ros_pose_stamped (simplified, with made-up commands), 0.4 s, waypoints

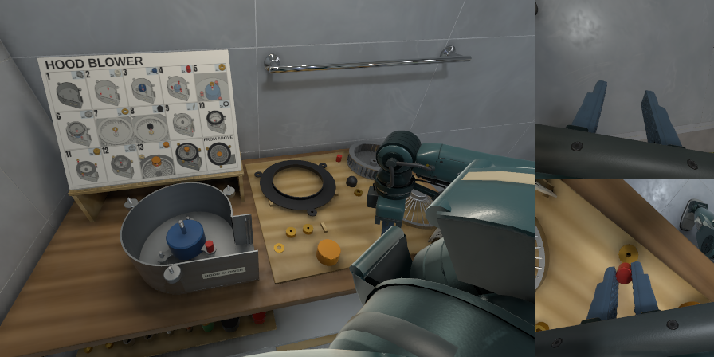R 187 -482 869, -18 -9 -98, -40 91 -1, 16. L -144 375 396, -42 -10 -90, -75 59 29, 41. Base. Head -40 40. Camera 95 -54 1313, 59 -49 -64, -64 -77 0
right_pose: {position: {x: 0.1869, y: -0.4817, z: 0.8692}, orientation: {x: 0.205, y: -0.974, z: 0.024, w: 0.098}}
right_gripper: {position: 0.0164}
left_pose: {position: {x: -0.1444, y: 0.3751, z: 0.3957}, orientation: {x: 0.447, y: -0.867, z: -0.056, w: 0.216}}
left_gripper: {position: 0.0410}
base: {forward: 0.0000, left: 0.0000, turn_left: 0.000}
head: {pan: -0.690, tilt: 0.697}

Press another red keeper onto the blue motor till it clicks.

right_pose: {position: {x: 0.2607, y: -0.3775, z: 0.8858}, orientation: {x: -0.040, y: -0.994, z: -0.005, w: 0.100}}
right_gripper: {position: 0.0078}
left_pose: {position: {x: -0.1442, y: 0.3752, z: 0.3957}, orientation: {x: 0.447, y: -0.867, z: -0.056, w: 0.215}}
base: {forward: -0.0002, left: 0.0001, turn_left: 0.000}
